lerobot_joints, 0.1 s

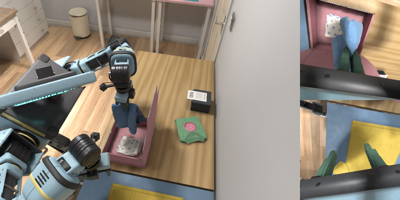R joints 157 57 -88 107 -60 105 -56, 447 -271 1031, 1 14 -99, 93 37 6, 66. L joints 154 19 -83 94 -65 108 -103, 461 70 1039, 5 10 -99, 1 99 10, 5. Torso joints 266. Base. Camera 679 -619 1813, -11 69 -71, 98 20 4
{"right_j1.pos": 157.3, "right_j2.pos": 57.0, "right_j3.pos": -87.9, "right_j4.pos": 106.5, "right_j5.pos": -59.5, "right_j6.pos": 104.8, "right_j7.pos": -55.6, "right_grip.pos": 60, "left_j1.pos": 154.4, "left_j2.pos": 19.4, "left_j3.pos": -83.4, "left_j4.pos": 93.6, "left_j5.pos": -65.2, "left_j6.pos": 108.3, "left_j7.pos": -102.8, "left_grip.pos": 5, "t1.pos": 265.9, "forward.pos": 0.0, "left.pos": 0.0, "turn_left.pos": 0.0}

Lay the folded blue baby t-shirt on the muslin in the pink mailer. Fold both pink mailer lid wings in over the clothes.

{"right_j1.pos": 157.3, "right_j2.pos": 57.0, "right_j3.pos": -87.9, "right_j4.pos": 106.5, "right_j5.pos": -59.5, "right_j6.pos": 104.8, "right_j7.pos": -55.7, "right_grip.pos": 60, "left_j1.pos": 154.4, "left_j2.pos": 19.4, "left_j3.pos": -83.4, "left_j4.pos": 93.6, "left_j5.pos": -65.3, "left_j6.pos": 108.3, "left_j7.pos": -102.8, "left_grip.pos": 5, "t1.pos": 265.9, "forward.pos": 0.1, "left.pos": 0.2, "turn_left.pos": 0.0}
